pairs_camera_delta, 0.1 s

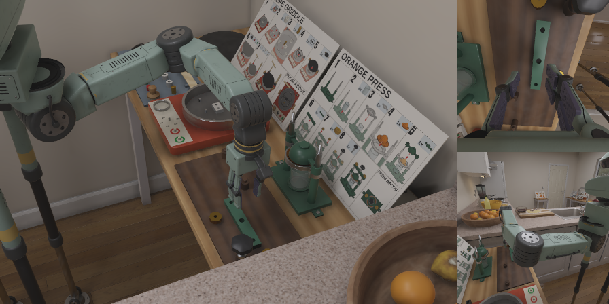R 42 97 1180, -1 75 66, -88 30 -36, 46. Base. Camera 947, 1 -76 -65

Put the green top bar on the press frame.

position x=-8 y=+25 z=+6 rotation rx=-0.5 ry=+3.0 rz=+2.6 | base forward=+0 left=+0 turn_left=+0.0
